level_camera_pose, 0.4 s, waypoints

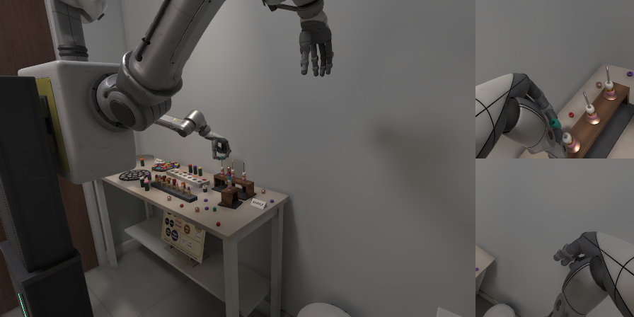R 211 -39 765, 0 100 0, 62 0 78, 104, tips 9 -10 133, 25 112 135, 7 113 135, -11 113 131. L -88 342 1198, 8 98 -16, -90 0 -43, 2, tips 18 -38 122, 19 -65 124, 7 -48 73, -11 -45 65. Base. Camera 1298, -1 27 96, 100 2 0
R553490441500600500562500578104t500500500i500500500m500500500r500500500 L478585550508598484410500457002t500500500i500500500m500500500r500500500 B500500500

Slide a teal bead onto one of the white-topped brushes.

L478594550508598484410500457000t500498499i500502499
